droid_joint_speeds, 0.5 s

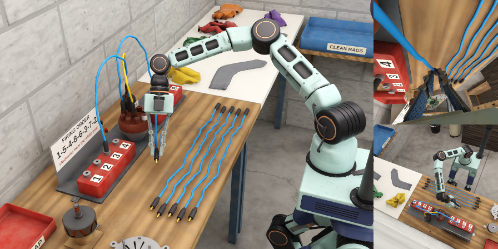R joints -142 -62 -115 80 -21 68 84, 569 125 80, -15 53 -83, -91 -40 -9, 14. Torso joints 311. Base. Camera 52 1094 924, 32 -76 -56, -93 -38 -2

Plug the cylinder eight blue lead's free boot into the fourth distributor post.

[-0.23, 0.29, -0.11, -0.08, -0.38, 0.04, -0.05, 1.00, 0.000, 0.000, 0.000, 0.000]
